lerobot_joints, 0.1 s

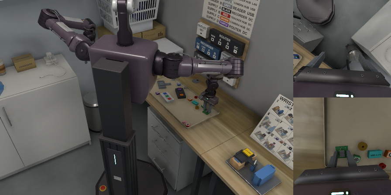R joints 80 67 -118 92 -52 -5 142, 409 -405 777, 0 0 -100, 47 88 0, 28. L joints -29 116 11 109 -63 15 121, 411 422 975, 0 0 -100, 0 100 0, 110. Torso joints 769. Base. Camera -907 -447 1864, 74 27 -62, 33 -94 -1
{"right_j1.pos": 79.9, "right_j2.pos": 67.4, "right_j3.pos": -118.4, "right_j4.pos": 91.6, "right_j5.pos": -52.0, "right_j6.pos": -5.0, "right_j7.pos": 141.6, "right_grip.pos": 26, "left_j1.pos": -29.3, "left_j2.pos": 115.6, "left_j3.pos": 11.2, "left_j4.pos": 108.6, "left_j5.pos": -63.4, "left_j6.pos": 14.6, "left_j7.pos": 121.2, "left_grip.pos": 100, "t1.pos": 768.7, "forward.pos": 0.0, "left.pos": 0.0, "turn_left.pos": 0.0}

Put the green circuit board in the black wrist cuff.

{"right_j1.pos": 79.2, "right_j2.pos": 67.0, "right_j3.pos": -118.4, "right_j4.pos": 91.0, "right_j5.pos": -51.1, "right_j6.pos": -5.1, "right_j7.pos": 141.5, "right_grip.pos": 26, "left_j1.pos": -29.3, "left_j2.pos": 115.6, "left_j3.pos": 11.1, "left_j4.pos": 108.6, "left_j5.pos": -63.4, "left_j6.pos": 14.6, "left_j7.pos": 121.2, "left_grip.pos": 100, "t1.pos": 768.8, "forward.pos": -0.1, "left.pos": -0.1, "turn_left.pos": 0.0}
